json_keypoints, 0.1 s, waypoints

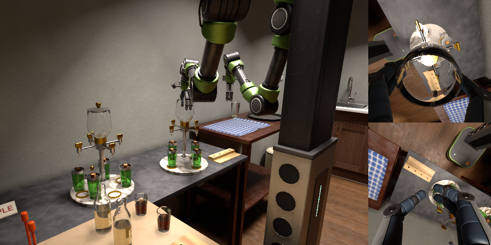R 474 -398 406, 0 0 -100, -58 82 0, 15, tips 0 -16 145, 12 16 147, -12 15 147. L 608 -164 366, -1 1 -100, 89 -45 -1, 92, tips 0 54 145, 12 -55 147, -12 -55 147. Base. Camera -383 845 608, 68 -69 -23, -71 -71 2
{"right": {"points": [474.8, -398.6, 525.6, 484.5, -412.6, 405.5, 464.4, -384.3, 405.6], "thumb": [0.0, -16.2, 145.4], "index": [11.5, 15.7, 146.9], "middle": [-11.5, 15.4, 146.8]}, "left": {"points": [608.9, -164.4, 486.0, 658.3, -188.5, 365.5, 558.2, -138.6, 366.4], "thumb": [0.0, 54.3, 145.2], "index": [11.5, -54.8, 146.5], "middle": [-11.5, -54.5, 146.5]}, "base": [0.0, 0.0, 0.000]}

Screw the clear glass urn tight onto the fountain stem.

{"right": {"points": [474.9, -397.6, 525.9, 484.5, -411.4, 405.8, 464.6, -383.4, 405.9], "thumb": [0.0, -16.0, 145.4], "index": [11.5, 15.1, 147.0], "middle": [-11.5, 15.6, 146.7]}, "left": {"points": [607.3, -163.9, 486.6, 666.4, -178.1, 367.0, 549.9, -149.2, 366.2], "thumb": [0.0, 57.3, 145.1], "index": [11.5, -58.9, 146.7], "middle": [-11.5, -59.2, 146.8]}, "base": [-0.1, 0.7, 0.000]}
